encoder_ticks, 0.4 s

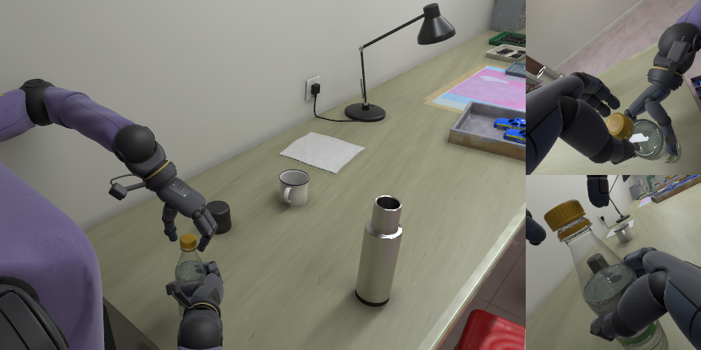R joints 14 35 -34 122 36 -31 72, 450 -67 108, 5 92 -38, 100 -6 0, 47, tips 17 6 106, 26 69 107, 7 69 107. L joints 104 15 -92 104 76 -54 30, 451 -77 218, 0 0 -100, -42 91 0, 47, tips 17 -9 106, 26 -71 107, 7 -71 107. Torso joints 271. Camera 38 -637 766, 64 57 -51, 67 -74 0
2209,2450,1661,3439,2462,1700,2869,47,17,6,106,26,69,107,7,69,107,3228,2216,996,3234,2917,1428,2389,47,17,-9,106,26,-71,107,7,-71,107,271

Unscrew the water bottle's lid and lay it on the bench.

2209,2450,1662,3439,2463,1695,2871,32,17,37,102,26,40,97,7,53,103,3159,2191,1073,3089,3200,1379,1808,47,17,-8,106,26,-72,107,7,-72,107,271
